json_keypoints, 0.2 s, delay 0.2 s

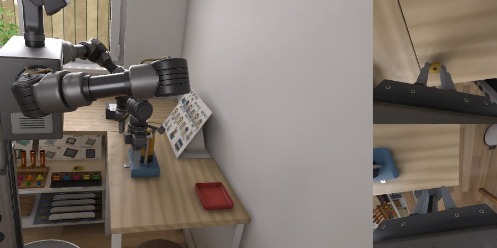R 380 -180 961, 0 0 -100, 1 -100 0, 32. L 428 449 788, 0 0 -100, -47 -88 0, 27. Base. Camera 162 -1164 1556, 35 85 -39, 94 -32 13
{"right": {"points": [380.5, -179.9, 1081.3, 380.1, -154.3, 961.2, 380.6, -206.0, 961.3]}, "left": {"points": [427.8, 449.0, 908.2, 416.7, 428.7, 788.2, 438.7, 469.7, 788.2]}, "base": [0.0, 0.0, 0.000]}

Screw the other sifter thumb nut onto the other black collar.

{"right": {"points": [379.9, -180.6, 1081.4, 379.7, -154.7, 961.4, 380.2, -206.5, 961.4]}, "left": {"points": [433.7, 417.0, 989.5, 433.1, 398.8, 869.5, 434.9, 435.2, 869.5]}, "base": [-0.1, 0.0, 0.000]}
